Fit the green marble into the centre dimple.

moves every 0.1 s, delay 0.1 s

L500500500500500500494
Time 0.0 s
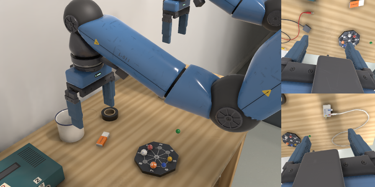C533 R532590478500600500561500579094e597556438 L473600381500600500561500579094e540565345

L507503505
L517507513500500500484
L527512520
R501499500 L534515526500500500486
L537518528
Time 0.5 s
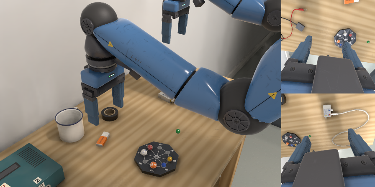C533 R531590478500600500561500579094e596556438 L484605390500600500561500579069e547568346

L537518528500500500491
L537519528
L537520528501500500491
L536520528
L536521528500500500490
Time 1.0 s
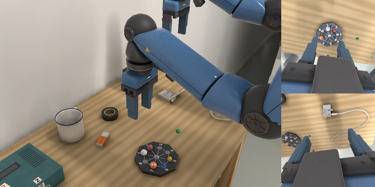C533 R531590478500600500561500579094e596556438 L505616405500600500561500579051e558572347

L536522527
L536523527501500499497
L534525526
L533527525
L531529524500500500500
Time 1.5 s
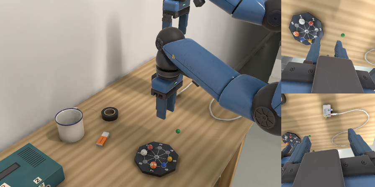C533 R532590478500600500561500579094e597556438 L524630420500600500561500579037e565572351

L527531521
L519530515
L511526509
L505517504
hold
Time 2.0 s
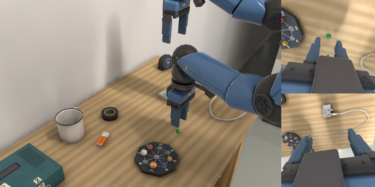C533 R532590478500600500561500579094e597556438 L534645427500600499561501579037e566570356

L500500500
hold
hold
L500505500
L500514500
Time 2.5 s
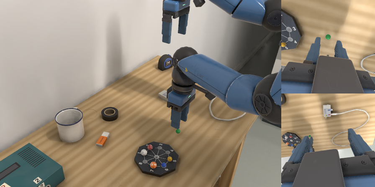C533 R532590478500600500561500579094e597556438 L534646427500600500561500579037e566570356

L500517500
L500516500
L500513500
L500509500
L500505500
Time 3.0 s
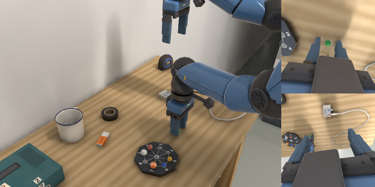C533 R531590478500600500561500579094e597556438 L534654427500600500561500579037e565569359

hold
hold
L500500500501500500462
L501500499
L501499499500500500500
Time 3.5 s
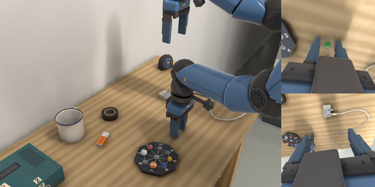C533 R532590478500600500561500579094e597556438 L534655427500600501561500579037e565569358

hold
L500500500
hold
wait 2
L498490497
L495480493
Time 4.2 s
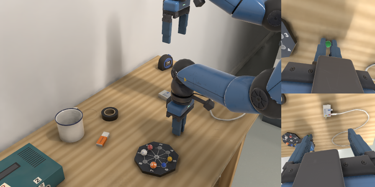C533 R532590478500600500561500579094e597556438 L534655427500600500561500579014e565569358

L489479482
L482481471
L477488464
L475495461
L475500461
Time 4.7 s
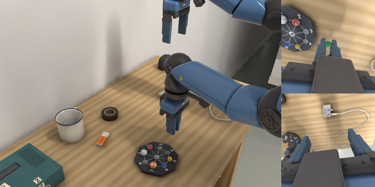C533 R532590478500600500561500579094e597556438 L525645413500600501561499579014e567574345

L476502464
L480502470
L485501477
L493501488
hold
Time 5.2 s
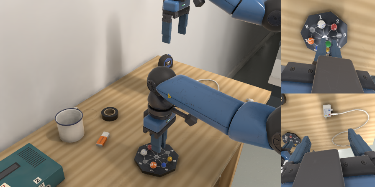C533 R531590478500600500561500579094e597556438 L514646397500600501561499579014e567576338

L500500500
hold
L500501500
L500506500
L500511500
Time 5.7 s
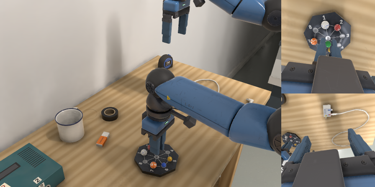C533 R532590478500600500561500579094e597556438 L514646397500600500561500579014e567576338

L500512500
L500510500
L500507500
L500504500
L501502499499500500500
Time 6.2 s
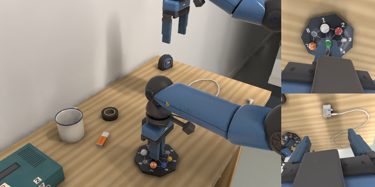C533 R531590478500600500561500579094e597556438 L513652397500600500561500579014e566575339

hold
L500500500
hold
L500500500500500500510
L500500500500500500508
hold
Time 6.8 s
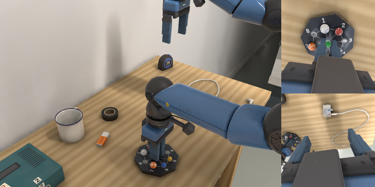C533 R532590478500600500561500579094e597556438 L514652397500600499561500579014e566575339

hold
L500498500
L500488500
L501475500500500500518
L501461500
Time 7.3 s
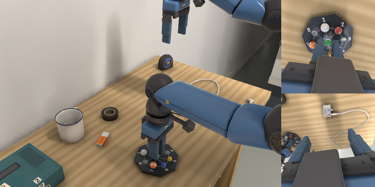C533 R531590478500600500561500579094e597556438 L514649397500600499561500579022e566575339

L500453500500500500528
L500455500
L500462500
L500478500
hold
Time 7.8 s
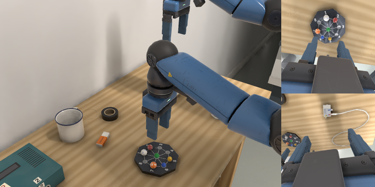C533 R532590478500600500561500579094e596556438 L514626397500600500561500579050e567576338

hold
hold
hold
hold
hold
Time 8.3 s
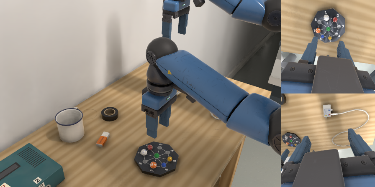C533 R532590478500600500561500579094e597556438 L514626397500600500561500579050e567576338

hold
hold
hold
hold
hold
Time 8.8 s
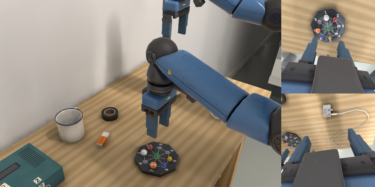C533 R531590478500600500561500579094e597556438 L514626397500600499561500579050e567576338

done
